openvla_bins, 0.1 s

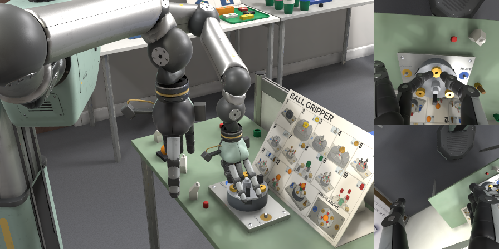R -19 80 934, 4 89 46, 5 -47 88, 126, tips 0 -75 145, 23 74 147, 0 74 147, -23 74 147. L 133 164 1406, 7 88 47, -42 -40 81, 12, tips 0 16 145, 23 -101 130, 0 -14 147, -23 -103 129. Base. Camera 897, -4 -89 -46

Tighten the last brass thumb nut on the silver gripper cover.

128 128 128 128 128 128 255 128 128 128 128 128 128 128 128 128 128 128 128 128 128 128 125 90 108 24 128 128 128 128 128 128 128 128 128 128 128 128 128 128 128
